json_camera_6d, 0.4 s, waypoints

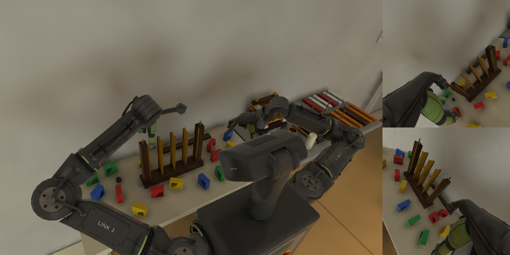R 214 36 1093, -6 75 66, -81 -42 40, 96, tips 15 -12 123, 24 105 124, 6 106 125, -10 40 68, -21 39 60. L -145 33 879, -5 76 65, 30 63 -71, 63, tips 15 -7 124, 24 -83 126, 6 -87 125, -10 -40 66, -21 -39 60. Base. Camera 1736, 5 -75 -66
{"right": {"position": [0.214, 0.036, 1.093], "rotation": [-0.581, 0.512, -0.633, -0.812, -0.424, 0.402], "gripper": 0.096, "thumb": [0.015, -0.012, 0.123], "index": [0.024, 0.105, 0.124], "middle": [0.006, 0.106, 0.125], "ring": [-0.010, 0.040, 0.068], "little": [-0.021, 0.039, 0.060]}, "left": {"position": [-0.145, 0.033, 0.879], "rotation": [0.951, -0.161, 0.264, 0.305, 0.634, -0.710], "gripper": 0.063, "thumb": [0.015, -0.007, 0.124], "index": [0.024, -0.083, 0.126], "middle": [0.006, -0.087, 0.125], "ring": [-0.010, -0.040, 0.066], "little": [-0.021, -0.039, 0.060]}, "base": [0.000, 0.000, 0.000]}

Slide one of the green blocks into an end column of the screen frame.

{"right": {"position": [0.208, 0.007, 1.063], "rotation": [-0.575, 0.515, -0.636, -0.816, -0.418, 0.400], "gripper": 0.096, "thumb": [0.015, -0.012, 0.123], "index": [0.024, 0.105, 0.124], "middle": [0.006, 0.106, 0.125], "ring": [-0.010, 0.040, 0.067], "little": [-0.021, 0.039, 0.060]}, "left": {"position": [-0.082, 0.058, 0.944], "rotation": [0.999, 0.036, 0.038, 0.005, 0.653, -0.757], "gripper": 0.040, "thumb": [0.015, -0.017, 0.124], "index": [0.024, -0.073, 0.125], "middle": [0.006, -0.075, 0.125], "ring": [-0.010, -0.040, 0.066], "little": [-0.021, -0.039, 0.059]}, "base": [-0.001, 0.001, 0.000]}
